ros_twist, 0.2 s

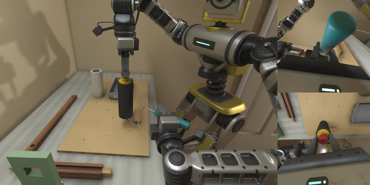R 459 11 252, -1 1 -100, -25 -97 -1, 39. L 376 134 141, -34 -94 1, -1 0 -100, 25. Base. Camera 622 490 448, -37 -80 -48, -92 40 4

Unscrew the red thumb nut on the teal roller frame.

right_twist: {linear: {x: 0.002, y: 0.000, z: 0.001}, angular: {x: 0.00, y: 0.00, z: -2.10}}
right_gripper: {position: 0.039}
left_twist: {linear: {x: 0.000, y: 0.000, z: 0.000}, angular: {x: 0.00, y: 0.00, z: 0.00}}
left_gripper: {position: 0.000}
cmd_vel: {linear: {x: 0.000, y: 0.000}, angular: {z: 0.00}}
